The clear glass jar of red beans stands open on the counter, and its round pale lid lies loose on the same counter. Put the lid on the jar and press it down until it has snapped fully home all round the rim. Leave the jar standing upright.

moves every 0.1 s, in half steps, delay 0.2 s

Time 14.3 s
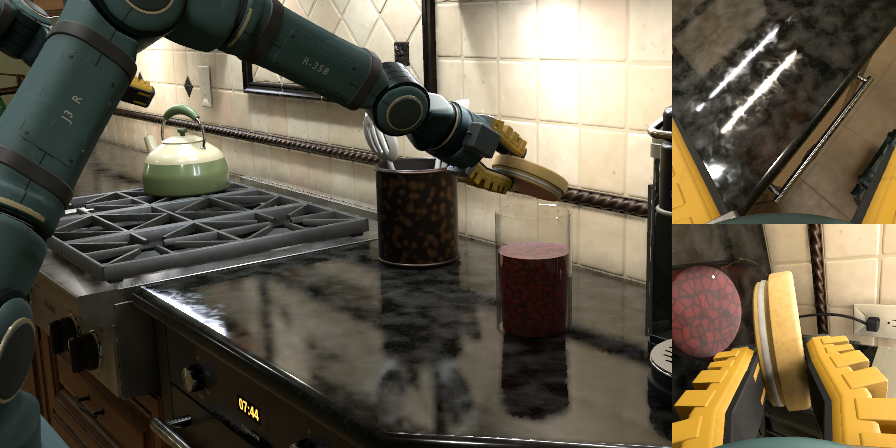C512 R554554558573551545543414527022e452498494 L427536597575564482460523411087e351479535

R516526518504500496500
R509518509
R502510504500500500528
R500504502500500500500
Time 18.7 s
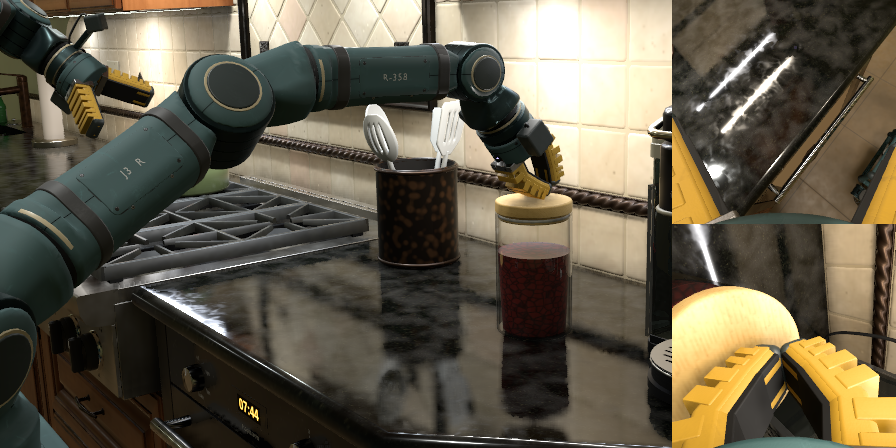C512 R568562569553578533567438541000e471528507 L427536596575564482460523411087e351479535

R502528502
R502534502
R504540502
R504546504
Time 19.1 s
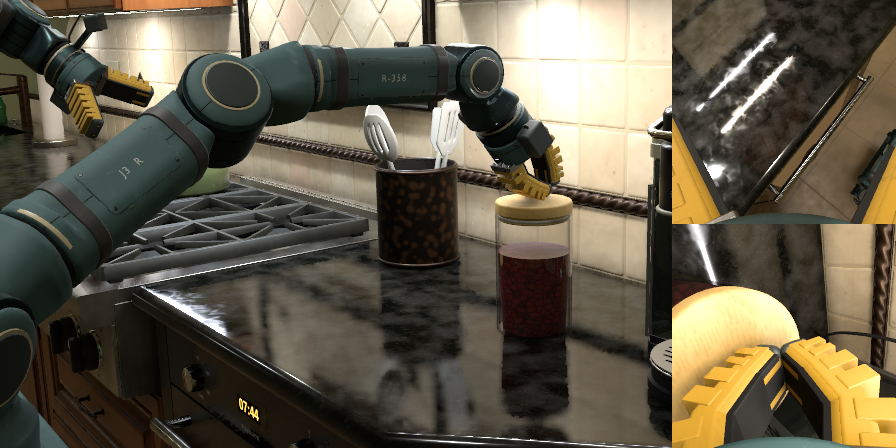C512 R568563569554578533566437540000e471528508 L426536596575564482460523411087e351479535

R504550504
R506552503
hold
hold
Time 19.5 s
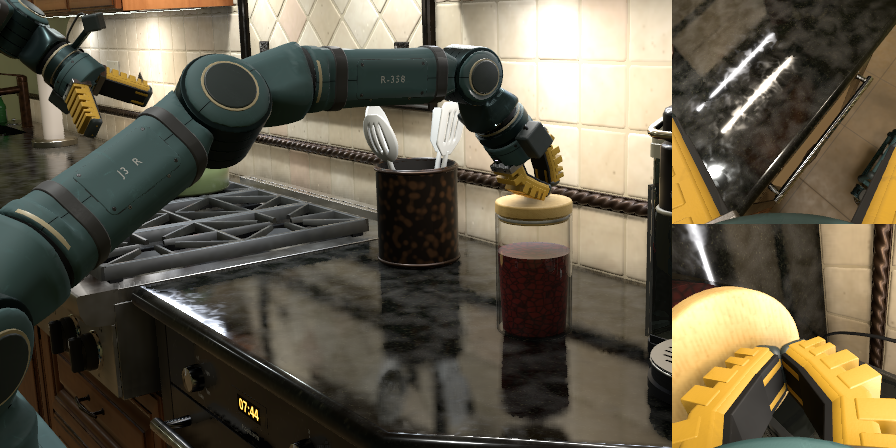C512 R568563569554577533566436540000e471528508 L426536596575564482460523411087e351479535

R502526502
R498498500496500504540
R489460493498500502540
R474422483500500500540
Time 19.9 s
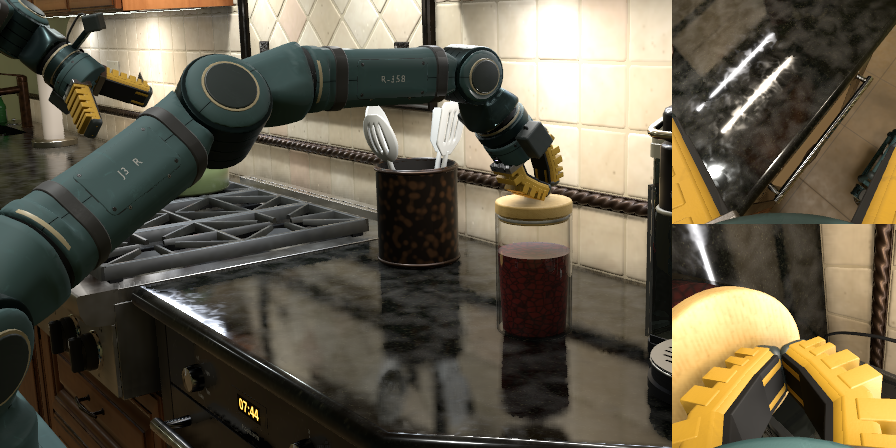C512 R568563569554578533566437541000e471528507 L426536596575564482460523411087e351479535

R450414469502500500540
R435436461500500500540e420414489
R429450458500500500539e410418484
R427456456e415424477
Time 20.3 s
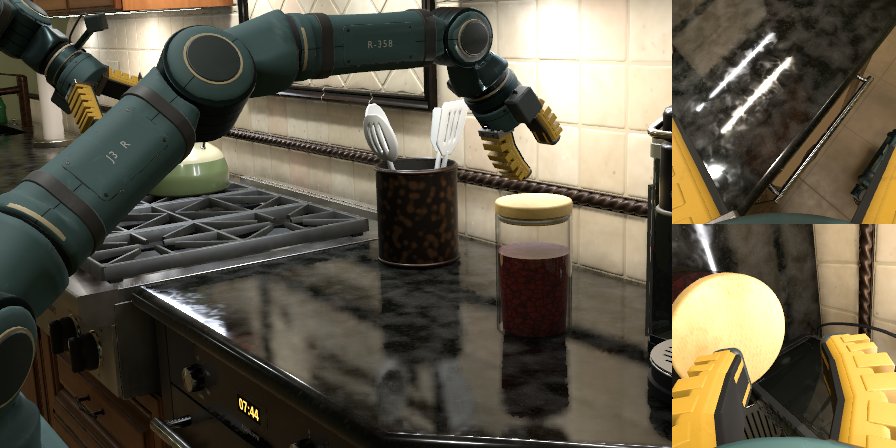C512 R564552566553578532567438541044e465518505 L427536596575564482460523411087e351479535

R439466461
R456476471
R478490486
R494498497
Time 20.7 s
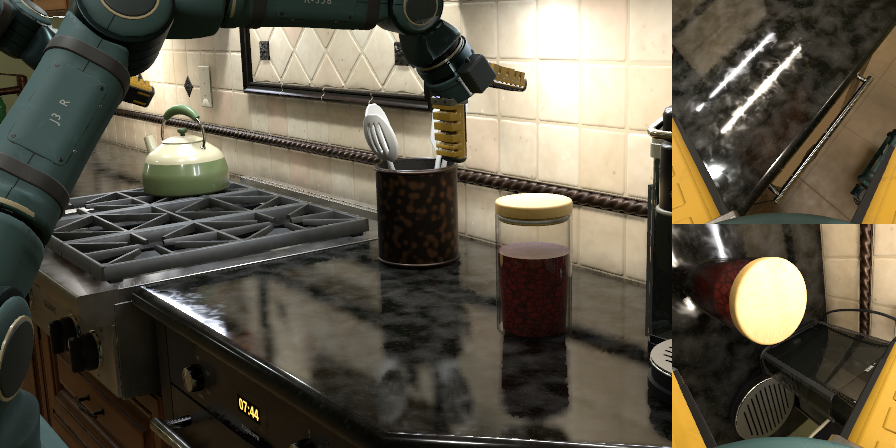C512 R547540556553578533567438541087e447502500 L427536596575564482460523411087e351479535

hold
hold
hold
hold
